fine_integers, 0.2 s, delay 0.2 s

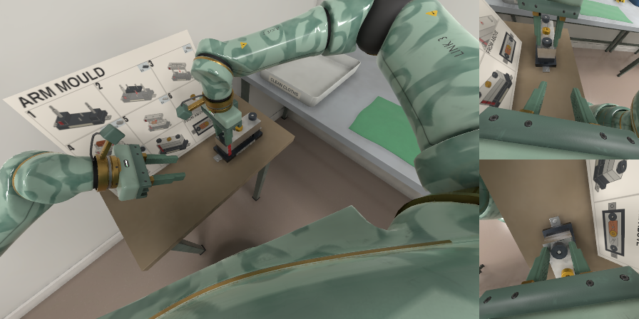R 480 -94 90, 1 0 -100, 94 33 0, 35. L 408 53 115, 11 -79 -60, -99 -14 0, 45. Base. Camera 170 -24 482, 48 -18 -86, -36 -93 0
47983,-9370,8973,18111,25607,24,3524,40810,5274,11451,18018,-15656,8975,4452,0,0,0

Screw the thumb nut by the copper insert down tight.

48027,-9375,8969,5083,30934,30,3524,40810,5276,11449,18019,-15655,8973,4452,8,-12,3
